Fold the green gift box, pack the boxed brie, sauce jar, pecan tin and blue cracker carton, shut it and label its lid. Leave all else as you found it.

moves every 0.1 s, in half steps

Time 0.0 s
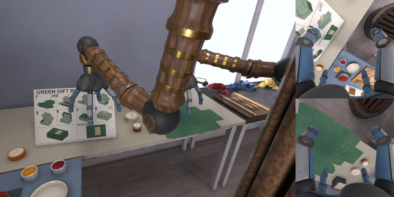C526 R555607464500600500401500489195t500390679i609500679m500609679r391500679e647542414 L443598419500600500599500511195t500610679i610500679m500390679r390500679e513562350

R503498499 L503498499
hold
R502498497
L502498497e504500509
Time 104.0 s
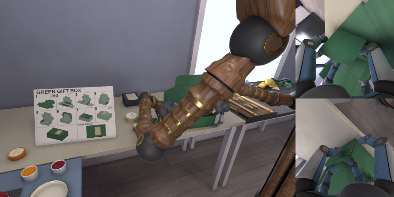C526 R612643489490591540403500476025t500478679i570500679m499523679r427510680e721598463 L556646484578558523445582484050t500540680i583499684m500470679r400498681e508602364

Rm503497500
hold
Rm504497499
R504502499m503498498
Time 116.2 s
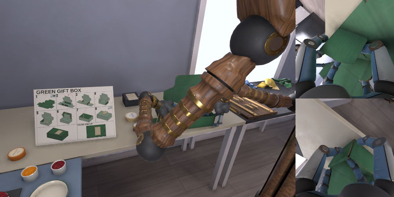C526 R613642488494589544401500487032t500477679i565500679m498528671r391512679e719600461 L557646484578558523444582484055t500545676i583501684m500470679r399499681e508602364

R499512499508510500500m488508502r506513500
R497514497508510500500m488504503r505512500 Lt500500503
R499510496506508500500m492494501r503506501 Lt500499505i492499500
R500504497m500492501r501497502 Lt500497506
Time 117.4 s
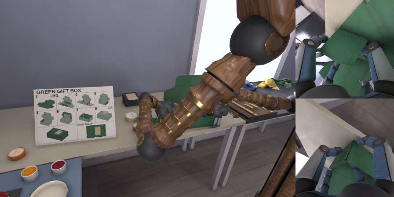C526 R613645488497587549400500494032t500477679i565500679m499528671r391516679e717602459 L557646484579557523446582484051t500541679i582500683m500470679r400499681e509602364

Rt500512500m498492501r501505500
Rt500514499r502501501
Rt500512497r503496502
Rt500516493r503492502
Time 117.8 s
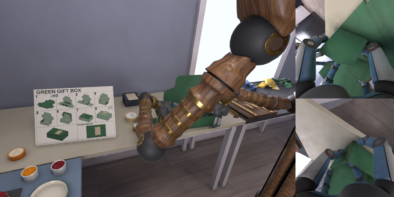C526 R613645488497587549400500494016t500488680i565500679m499524674r392515680e717602459 L557646484579557523445582484051t500541679i582500683m500470679r400499681e509602364

Rt500521488r502491501
Rt500524485r500498500 Lt500506499
Lt500509499
Lt500511499
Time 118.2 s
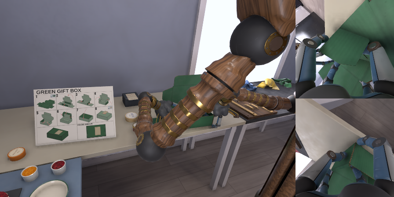C526 R614645488498587549400501494005t500499675i565500679m499524674r393511680e718602459 L556646484578558523445582484053t500542677i582502683m500470679r398500680e508602364

Lt500513501i493499501
Rt500493502r499502499 Lt500513503r505497502
Rt500489503 Lt500513505
Rt500485504r498503499
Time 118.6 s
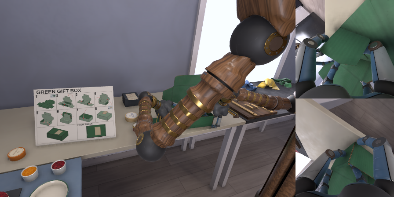C526 R613645488497587549400500494013t500491677i565500679m499523674r393513680e717602459 L556646484578558523445582483054t500543677i582502683m500470679r398500681e508602364

Rt500490502r497503499
Rt500506496r496504499
Rt500512495r498503499
Rt500509498m501492500r500501499
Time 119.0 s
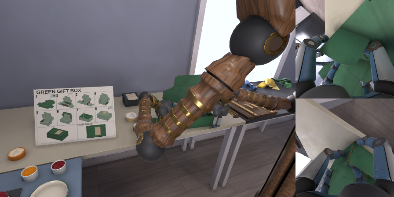C526 R613645488497587549400500494012t500492676i565500679m499523674r389516679e717602459 L556646484578558523445582484053t500543677i582501684m500470679r398500681e508602364

Rt500505500r501498499
Rt500506500r503497501
Rt500508498r502497501
Rt500509496r501499501
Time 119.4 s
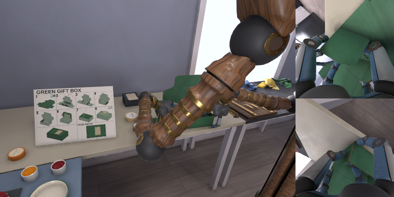C526 R613645488497587549400500494007t500494678i565500679m500520676r392513679e717602459 L556646484578558523444582483053t500543677i582501684m500470679r398500681e508602364

Rt500509494
Rt500507492
hold
hold
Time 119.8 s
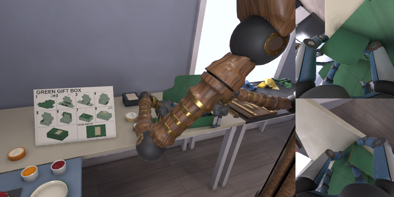C526 R613645488497587549400500494006t500494675i565500679m500520675r391513679e717602459 L556646484578558523445582483053t500543677i582501684m500470679r398500681e508602364

hold
hold
R501500499500494500500
R501500499497486500500
R500500500496484499500
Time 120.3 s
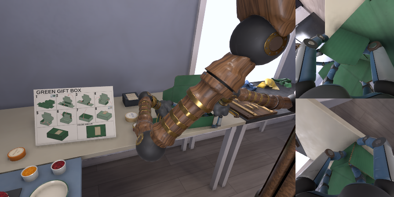C526 R613645488495587549401500489006t500494675i565500679m500519675r391513679e719600461 L556646484578558523445582483053t500543677i582501684m500470679r398500681e508602364

R500500500496486499500
R501498499497490500500
Rt500501501
Rt500501502r501503500
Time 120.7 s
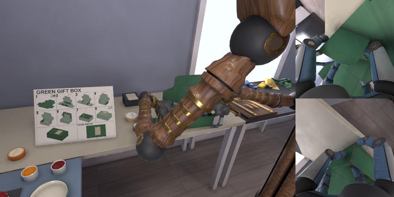C526 R613645488492588547402500482006t500494675i565500679m499519675r391512679e722598462 L556646484578558523445582483053t500543677i582501684m500470679r398500681e508602364

Rt500503501r501504500
R500500500t500503501r501506500
Rt500503500r501506500
Rt500503499
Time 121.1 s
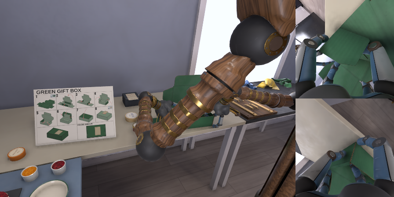C526 R613645488492588546402500482007t500494679i565500679m500520676r392515680e721599462 L556646484578558523444582483053t500543677i582501684m500470679r398499681e508602364

hold
hold
R500500500497498500500
R500500500493498499500
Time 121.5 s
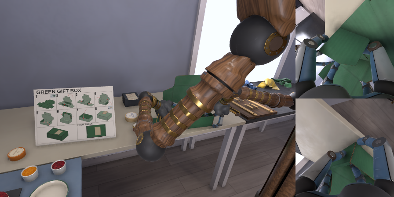C526 R613645488492589546402500482006t500494679i565500679m500520676r392516680e721599462 L556646484578558523444582483053t500543677i582501684m500470679r398500681e508602364

R500502500490500499500
R500502500489500497500
R500506500489498497500
R500512500487498499500t500501495r500495500
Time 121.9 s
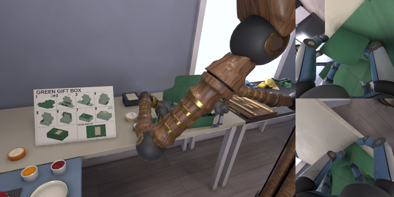C526 R613645488493592540402500482006t500494679i565500679m499519676r390517679e720599462 L556646484578558523445582483053t500543677i582501684m500470679r398500681e508602364

R499514501486498497500t500497497r502492501
R499518501484498496500t500496496r505489502
R501522504480500494500t500501495r511489504
R506524506477502494500t500506496r517491507
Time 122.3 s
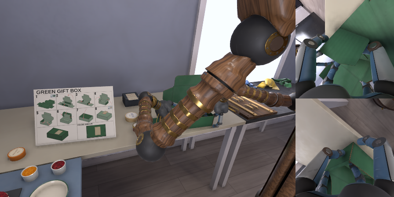C526 R612646488492593535402499481011t500488676i565500679m499518675r383512675e720599462 L556646484578558523445582484053t500543677i582501684m500470679r397500681e508602364

R506524506477502494500t500512498r513493507
R506526506477502494500
R504528507
R503528508479504493500
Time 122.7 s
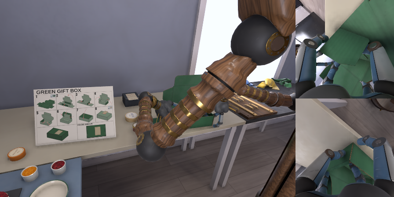C526 R613646488492594534402499480008t500491678i565500679m499518675r382513675e720599462 L556646484578558523445582484053t500543677i582501684m500470679r397500681e508602364

R501528507
hold
hold
R503524506486504494500
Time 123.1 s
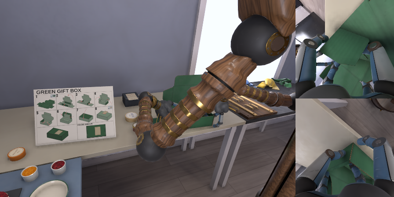C526 R613646488492594534402499480008t500491678i565500679m499518675r382513675e720599462 L556646484578558523445582484053t500543677i582501684m500470679r397500681e508602364

R501518504494504497500
R500512503499506499500
R501508501503506500500e494508491
R501502499507504501500e499504493
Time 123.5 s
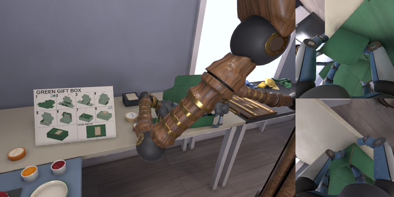C526 R613646488492591541402500481005t500493678i565500679m500517674r387508678e721599462 L556646484578558523445582483053t500543677i582501684m500470679r397499681e508602364

R500496497508502503500r507499503
R499496499504502501500r501503501
Rr505498502
hold
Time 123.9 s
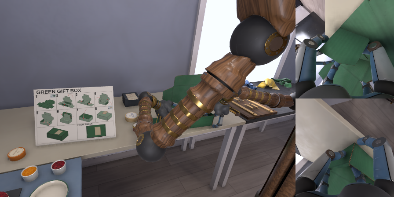C526 R613645489492589545402500482005t500493678i565500679m500518675r393506681e722599462 L556646484578558523445582483053t500543677i582501684m500470679r397500681e508602364

R500500497500500500500
hold
hold
Rt500512491m500492499
Rt500522482m500486494
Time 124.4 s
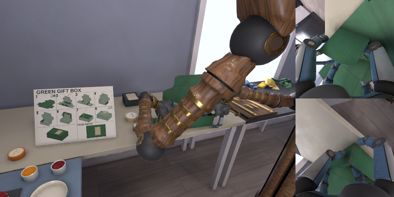C526 R613645488492589545402500482005t500493677i565500679m500518675r397503683e722599462 L556646484578558523445582483053t500543677i582501684m500470679r397500681e508602364

Rm500487493
Rm500487492
hold
Rt500520484
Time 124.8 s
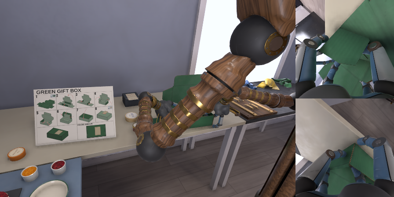C526 R613645488492589545402500482003t500494676i565500679m500517675r397502683e722599462 L556646484578557523445582483053t500543677i582501684m500470679r397500681e508602364

hold
hold
hold
R500500497503498500500
R500500497506498500500
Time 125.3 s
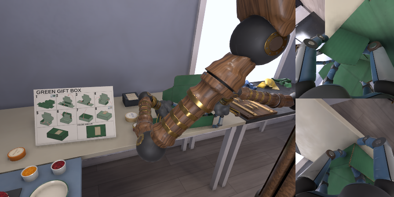C526 R613646488491588546402500481003t500494676i565500679m500517675r397502683e722599462 L556646484578557523445582483053t500543677i582501684m500470679r397500681e508602364

R500500497510496501500
R500500497511494503500
R501498499507492501500r499501500
R501498499500488500500
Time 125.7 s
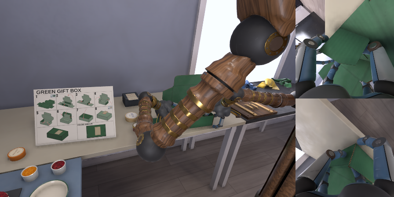C526 R613645488488585551403500476003t500495676i565500679m500518675r398502683e724597463 L556646484578557523445582483053t500543677i582501684m500470679r397500681e508602364

R500500500500488500500
R500500500500490500500
Rm502486493
hold
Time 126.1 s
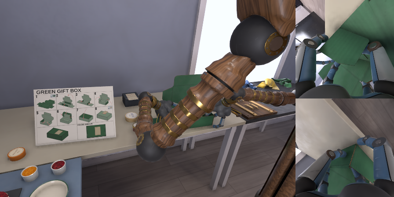C526 R613646489485586550404500472003t500495676i565500679m499517675r397501683e726594465 L556646484578557523445582483053t500543677i583501684m500470679r397500681e508602364

hold
R499498499499498499500
R499498499494498497500
R500498500492498497500
R499500499489498497500
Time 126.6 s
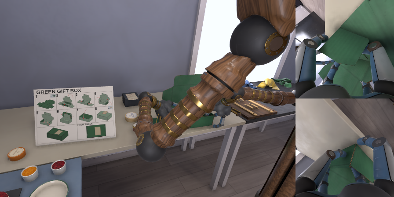C526 R613645489486587547404500472003t500495676i565500679m500518675r396501683e726595465 L556646484578557523445582483053t500543677i583501684m500470679r397500681e508602364

R499502499487498496500r502502501
R497506500486498494500
R497508500484498496500r505502502
R496508499482498496500r508503503
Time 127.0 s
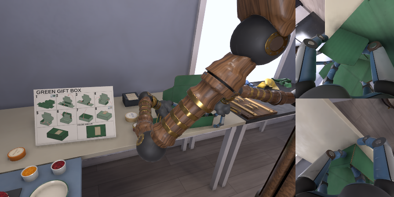C526 R614646489488590542404500472003t500496676i565500679m500518676r392500681e725595465 L556646484578558524445582483053t500543677i582501684m500470679r397500681e508602364

R496512499480498494500t500518485m501485491r510504503
R496514499479496493500
R496518499479496493500
R496520499477496491500
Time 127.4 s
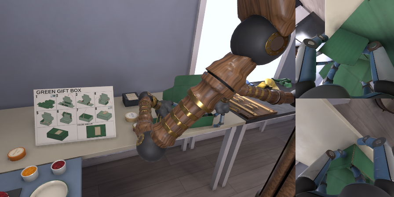C526 R613646489489593535404499473003t500495675i565500679m499518675r387495679e724595465 L556646484578558524445582483053t500543677i582501684m500470679r397500681e508602364

R496520499477496491500
R494520497482494493500r512507504
R496518496r509506503
hold
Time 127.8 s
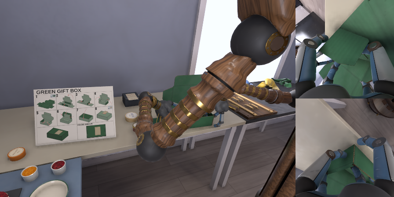C526 R614647489491596528404499473003t500497673i565500679m499519675r395494682e722596465 L556646484578558524445582483053t500543677i582501684m500470679r397500681e508602364

hold
hold
hold
Ri489500500r485500494
Rr481500492
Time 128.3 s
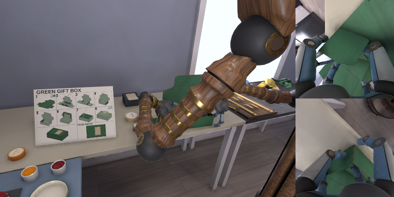C526 R614647489491596527404499473003t500497673i564500679m499519675r395494682e722596465 L556646484578558524445582483053t500543677i582501684m500470679r397500681e508602364

Rr481501492
Rr482504491
Rr489506494
Rr494507496
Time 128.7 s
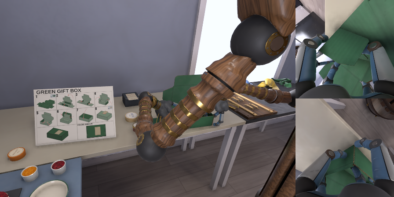C526 R614647489491596526404499472003t500497673i555500679m499519675r375493673e722596466 L556646484578558524445582483053t500543677i582501684m500470679r397500681e508602364

hold
hold
hold
R496512493501498499500
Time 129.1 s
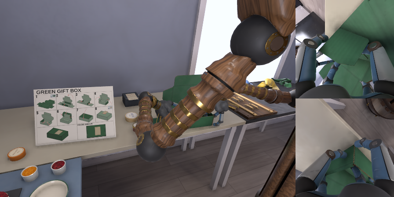C526 R614647489491596526404499473003t500497673i555500679m499519675r376494674e722596465 L556646484578558524445582483053t500543677i582501684m500470679r397500681e508602364

R497508494506498500500
R497504494510498501500
R499502496514498503500
R499502496517496503500e511498494
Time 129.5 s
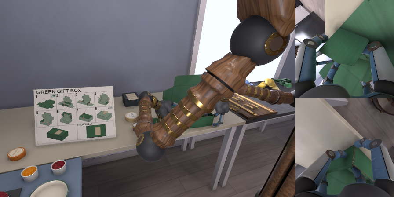C526 R614647490489593534404499473003t500497673i555500679m500520675r378497675e724596465 L556646484578558524445582483053t500543677i582501684m500470679r397500681e508602364

R499504496518494504500r497504499
R499504496518496504500r495503497
R497504497516498504500r494503496
R496504496513498504500r496503498
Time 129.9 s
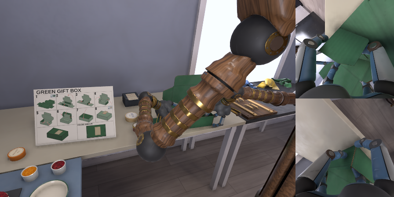C526 R614647489485588545404499471003t500498673i555500679m500520676r374501673e727595464 L556646484578558524445582483053t500543677i582501684m500470679r397500681e508602364

R496504496511496503500r497504498
Rr500504500
hold
hold
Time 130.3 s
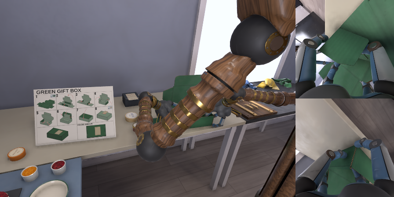C526 R614647489484586548405498470003t500497673i555500679m500520676r373503673e728594464 L556646484578558524445582483053t500543677i583501684m500470679r397500681e508602364

hold
Rr497497498
Rr498496499
hold
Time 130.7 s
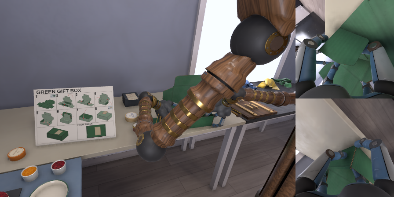C526 R614647489484586548405499470003t500498673i555500679m500520676r373500672e728594464 L556646484578558524445582483053t500543677i583501684m500470679r397500681e508602364

hold
hold
Rr499500499
hold
hold
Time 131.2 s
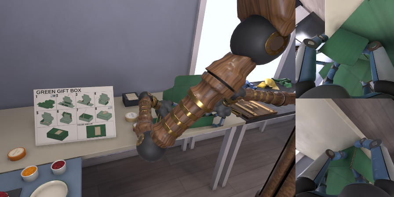C526 R614647489484586548405499470003t500498673i555500679m500520676r372499671e728594464 L556646484578558524445582483053t500543677i583501684m500470679r397500681e508602364

hold
Rr507501503
hold
Rr508501504
Rr511501505
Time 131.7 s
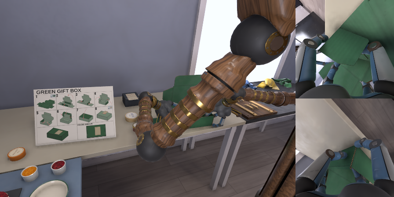C526 R614647489484586548405499470003t500498673i555500679m500520676r379500675e728594464 L556646484578558524445582483053t500543677i583501684m500470679r397500681e508602364

Rr514501506
Rr514501505
Rr511501504
hold
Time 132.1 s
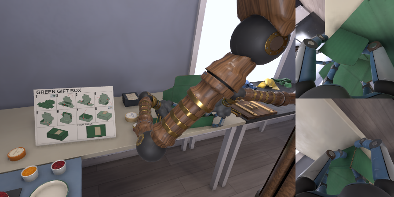C526 R614647489484586548405499470003t500497673i555500679m500519676r394500681e728594464 L556646484578558524445582483053t500543677i583501684m500470679r397500681e508602364

hold
R497502497504498501500
R497502497506496500500
R499502499506494500500
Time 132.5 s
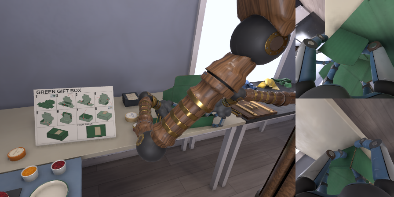C526 R614647489483585549405499469003t500497673i555500679m500519676r396500681e729594464 L556646484578558524445582483053t500543677i583501684m500470679r397500681e508602364

R499502499507492501500
R499502499506490500500
R499502499504490499500
R499502499503490500500
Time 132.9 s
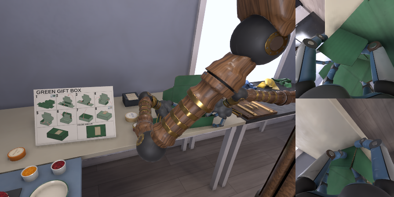C526 R614647490480584550407498464003t500497673i555500679m499520676r397500682e731591465 L556646484578558524445582483053t500543677i584501684m500470679r397500681e508602364

R497502497503490500500
R496502499501492499500
R496504499497494497500
R496504499496496496500r495501496
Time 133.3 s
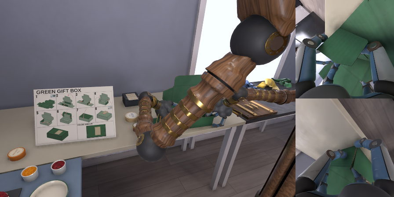C526 R614647490479586547407499462003t500497673i555500679m499520676r396499681e732590466 L556646484578558524445582483053t500543677i585501684m500470679r397500681e508602364

R496504499496496496500r493502495
hold
R497504497499496499500r492504495
Rr492504497
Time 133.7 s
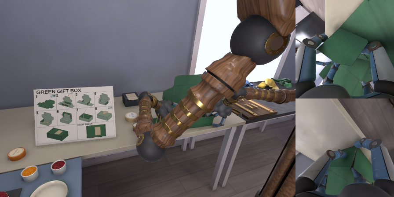C526 R614647490480587545408499462003t500497673i555500679m499520676r391500677e731590467 L556646484578558524445582483053t500543677i585501684m500470679r397500681e508602364

Rr494504498
R497504497
hold
hold
